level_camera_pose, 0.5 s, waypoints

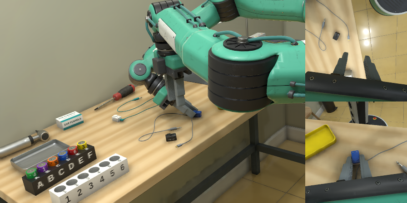R 55 515 1168, 72 63 -29, -37 0 -93, 17. L 8 375 949, -1 100 0, 40 1 -91, 38. Camera 531, -5 37 93, 99 14 0
R514629542572563471463500407017 L502594487499600500540501409038

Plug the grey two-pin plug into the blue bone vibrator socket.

R510616539570564468457501410000 L507610497499600500544500410038
